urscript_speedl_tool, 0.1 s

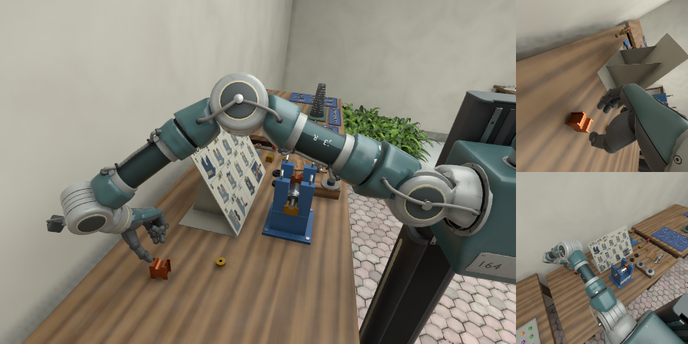R -210 510 504, 37 93 -3, 6 0 100, 44, tips 15 17 124, 23 76 125, 6 76 125, -10 40 66, -22 39 60. Base. Camera 1362, 4 49 87, 100 -8 0

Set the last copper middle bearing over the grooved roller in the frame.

speedl(in_tool([0.006, 0.005, -0.002, 0.00, 0.00, 0.00]), a=5)
rq_move(137)
set_thumb([0.000, 0.000, 0.000])
set_index([0.000, 0.000, 0.000])
set_middle([0.000, 0.000, 0.000])
set_ring([0.000, 0.000, 0.000])
set_little([0.000, 0.000, 0.000])
set_base([0.000, 0.000, 0.00])
